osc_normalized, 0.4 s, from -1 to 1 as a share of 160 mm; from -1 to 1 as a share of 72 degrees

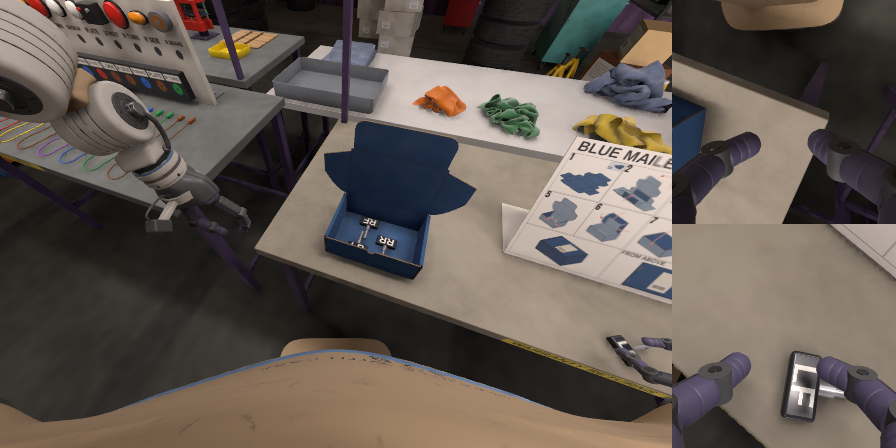R 141 -586 58, 60 8 -79, 29 -95 12, 42, tips 0 -30 146, 0 29 146. L 338 207 177, 0 -24 -97, 1 97 -24, 30, tips 0 23 146, 0 -23 147. Base. Head 0 55. Camera 91 -1 549, 57 0 -82, 0 -100 0

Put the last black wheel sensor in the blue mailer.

[-0.250, -0.130, 0.053, 0.085, -0.016, -0.099, 0.33, 0.000, 0.000, 0.000, 0.000, 0.000, 0.000, 0.000, 0.000, 0.000, 0.000, 0.000, 0.000, 0.52, 0.000, 0.000, 0.000, 0.000, 0.000, 0.000, 0.000, 0.000, 0.000, 0.000, 0.000]
